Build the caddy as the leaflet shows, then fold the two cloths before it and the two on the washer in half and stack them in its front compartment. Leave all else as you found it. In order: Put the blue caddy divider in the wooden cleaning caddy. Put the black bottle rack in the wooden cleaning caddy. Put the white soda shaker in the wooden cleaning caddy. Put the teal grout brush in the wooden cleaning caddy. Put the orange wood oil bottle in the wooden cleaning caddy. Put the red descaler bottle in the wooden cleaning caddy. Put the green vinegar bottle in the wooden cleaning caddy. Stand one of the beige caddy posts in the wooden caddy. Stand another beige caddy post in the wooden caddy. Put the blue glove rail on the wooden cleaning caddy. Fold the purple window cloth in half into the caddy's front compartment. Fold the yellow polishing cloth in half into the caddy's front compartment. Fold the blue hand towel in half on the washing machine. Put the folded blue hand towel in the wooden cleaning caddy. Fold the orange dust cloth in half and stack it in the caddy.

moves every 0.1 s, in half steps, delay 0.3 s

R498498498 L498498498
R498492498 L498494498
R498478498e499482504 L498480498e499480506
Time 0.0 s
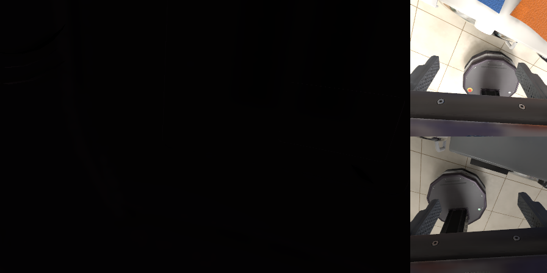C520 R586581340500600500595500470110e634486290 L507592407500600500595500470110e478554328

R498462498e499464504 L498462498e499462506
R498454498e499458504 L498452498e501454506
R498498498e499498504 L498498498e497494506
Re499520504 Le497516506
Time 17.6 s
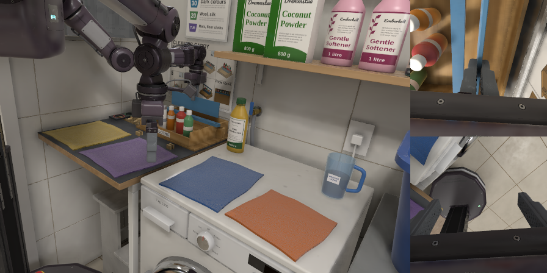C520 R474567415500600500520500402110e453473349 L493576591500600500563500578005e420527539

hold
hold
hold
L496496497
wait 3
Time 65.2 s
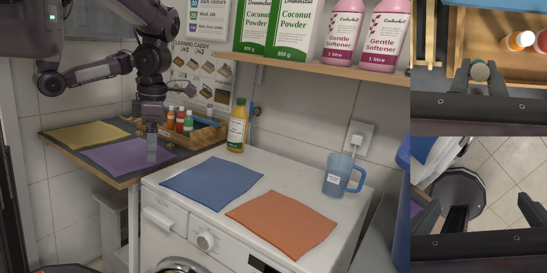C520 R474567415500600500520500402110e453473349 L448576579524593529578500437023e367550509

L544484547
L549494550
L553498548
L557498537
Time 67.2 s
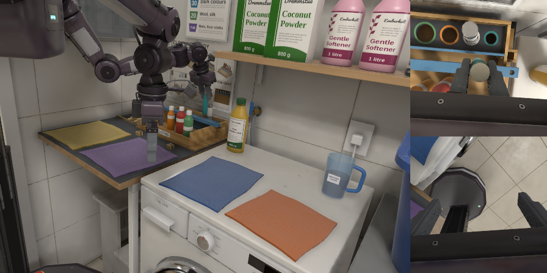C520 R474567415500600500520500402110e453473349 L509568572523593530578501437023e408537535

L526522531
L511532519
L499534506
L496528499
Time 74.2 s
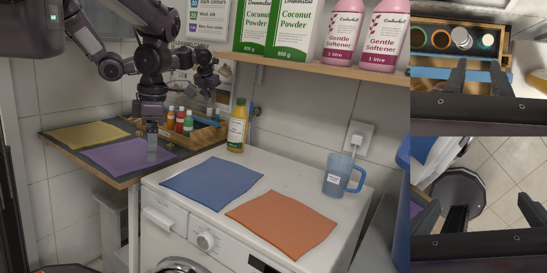C520 R474567415500600500520500402110e453473349 L510570572524592530578500437033e410536535

L409504502
L409504502500500500508
L409504502
L414510503
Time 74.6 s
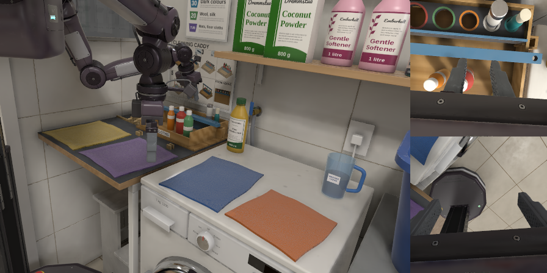C520 R474567415500600500520500402110e453473349 L488570573524593529578500437036e390546530

L436536504
L461562507
L485574508
L501572510
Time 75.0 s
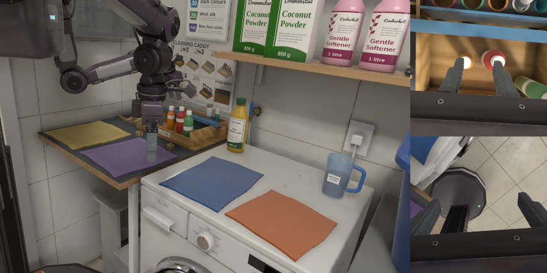C520 R474567415500600500520500402110e453473349 L471571574525592529577499437041e378549524

L508560511
L510546513
L507532509
L503520506
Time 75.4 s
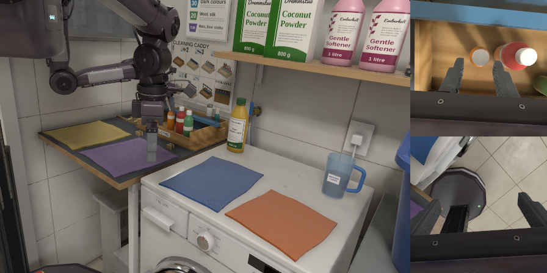C520 R474567415500600500520500402110e453473349 L466586575524593529578500437041e372549521

L500510502
hold
hold
hold
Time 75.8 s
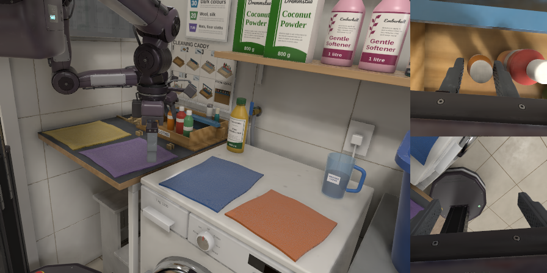C520 R474567415500600500520500402110e453473349 L468595578524593529578500437041e373549522

hold
hold
L500500500
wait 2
L498498500
hold
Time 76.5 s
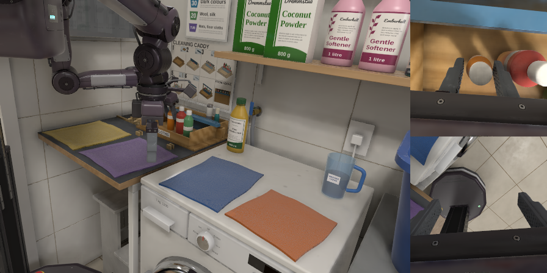C520 R474567415500600500520500402110e453473349 L469595578524593529578500437041e373549523

L498498500500500500497
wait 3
L498498500500500500497
hold
L498500500500500500497
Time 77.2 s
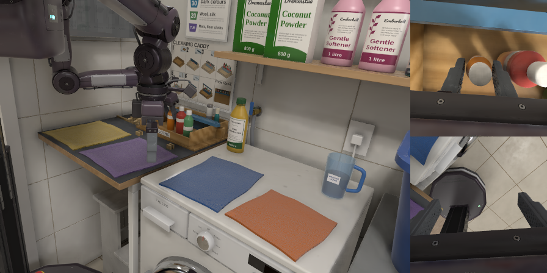C520 R474567415500600500520500402110e453473349 L469595578524593529578500437038e374549523

hold
L498500498500500500497
hold
hold
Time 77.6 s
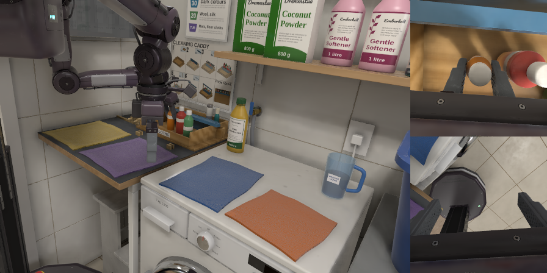C520 R474567415500600500520500402110e453473349 L469595578524593529578500437033e374549523

hold
L498488500
L496476501
L498462500
L498450500
L498438500
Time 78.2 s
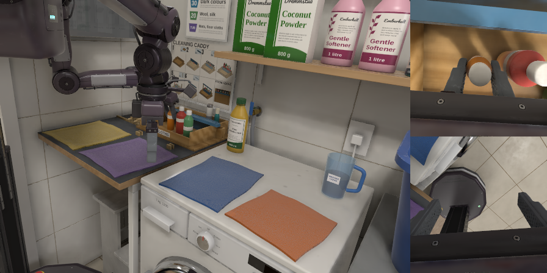C520 R474567415500600500520500402110e453473349 L469594578524593529578500437033e374549523

L500430500
L507430507
L516438518
L530460532
